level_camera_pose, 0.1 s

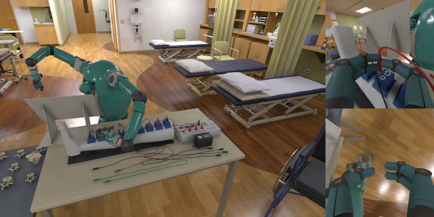R -998 653 1437, 2 100 0, -78 2 62, 19, tips 0 -18 130, 12 17 131, -12 18 130. L -389 717 982, -84 -4 54, 54 6 84, 2, tips 0 10 130, 12 -8 131, -12 -9 131. Base. Camera 912, 1 49 87, 100 -2 0
R251663609502600500422502562019t500500500i500500500m500500500 L403679495416496554554506584002t500500500i500500500m500500500 B500500500

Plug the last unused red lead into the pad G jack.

Rt500499500 L403679498417496556556506583000t500483487i500515490m500516490
